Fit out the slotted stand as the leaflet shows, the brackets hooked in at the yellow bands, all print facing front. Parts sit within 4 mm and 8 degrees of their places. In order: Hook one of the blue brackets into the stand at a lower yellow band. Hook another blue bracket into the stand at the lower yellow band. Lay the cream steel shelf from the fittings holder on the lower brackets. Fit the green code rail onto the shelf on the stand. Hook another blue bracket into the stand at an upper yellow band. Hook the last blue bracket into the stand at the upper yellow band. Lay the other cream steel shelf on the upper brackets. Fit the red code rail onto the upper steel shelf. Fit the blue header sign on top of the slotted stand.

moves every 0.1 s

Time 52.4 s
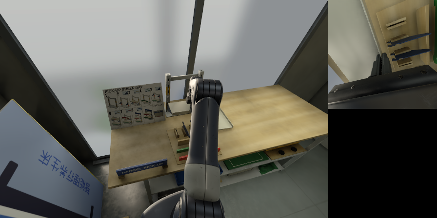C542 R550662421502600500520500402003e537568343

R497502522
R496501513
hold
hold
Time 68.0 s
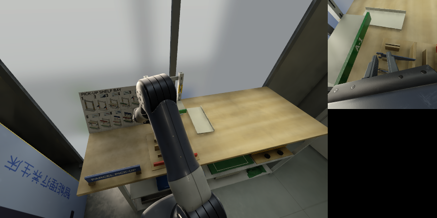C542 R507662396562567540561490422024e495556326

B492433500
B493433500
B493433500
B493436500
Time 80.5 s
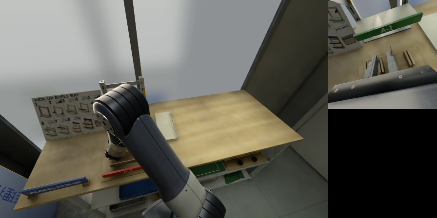C542 R441663371484556581598499520024e476552305

R526529482499498501500
R519521487
R511511493500500501500
R504503498
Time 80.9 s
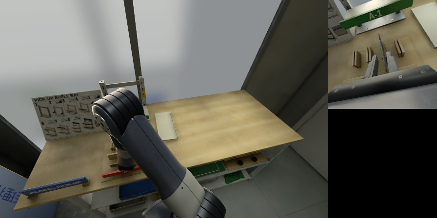C542 R449673365482556581598500522024e472557309

hold
hold
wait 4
R500500500
hold
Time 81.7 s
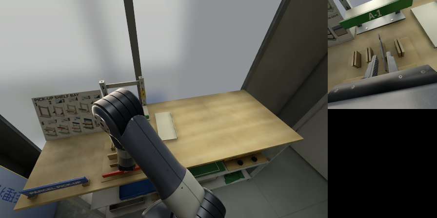C542 R449673366482556581598500522024e472557309

R501499500
hold
R501504503
R499512509
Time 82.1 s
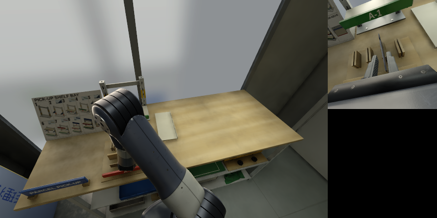C542 R449674366482556581598500522024e472558310

R498516513500499500500
R498517514
R498514512
R498511509
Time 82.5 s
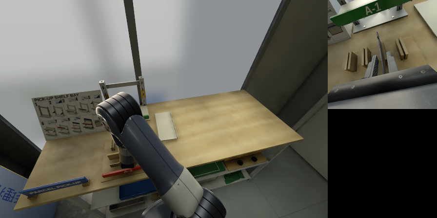C542 R448681372481556580597500523024e469565316

R500507505
hold
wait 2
R501499500
R501499500500500500476
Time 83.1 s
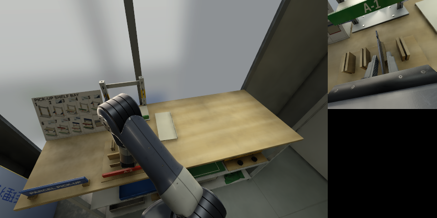C542 R447683373481556580597500523024e469567317

hold
hold
hold
hold
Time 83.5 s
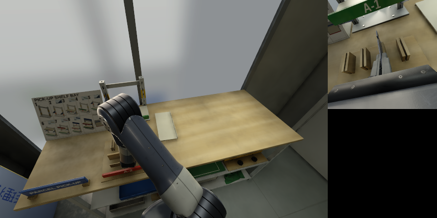C542 R447683373481556580597500523003e469567317

hold
hold
hold
R501486499
R501472499
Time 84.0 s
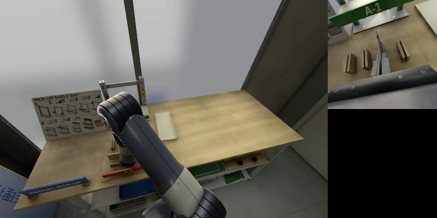C542 R447679373481557580597500523003e470565316

R502464500
R503462502501501501500
R508458509503502501500
R512455517505502500500
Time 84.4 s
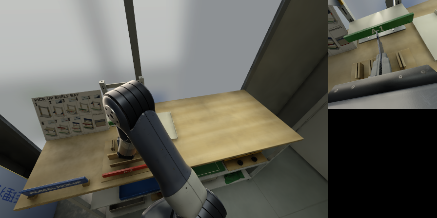C542 R449662376482554582598500521003e480552309

R514458526506503500500
R515463533507504500500
R515471540506504499500
R516480543503503499500
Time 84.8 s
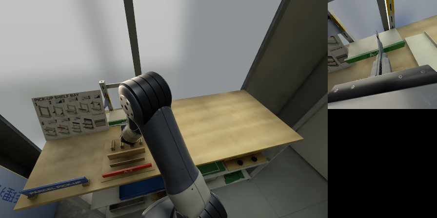C542 R456648392487548587599497516003e489546309

R518492544497502498500
R521500542493500498500
R522497538492498500500
R521490532493496501500
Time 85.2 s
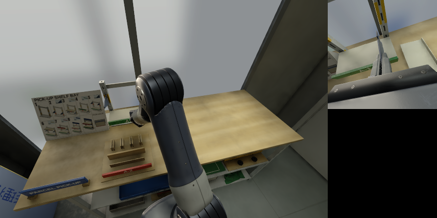C542 R465646409487557581598497517003e497547315

R518477528496496502500
R515468527500496502500
R508474523
R502484521502499501500
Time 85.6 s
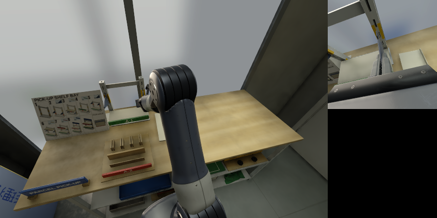C542 R470636421482557580598499522003e505544316

R498494517
R498498514
R499499507
R500498502
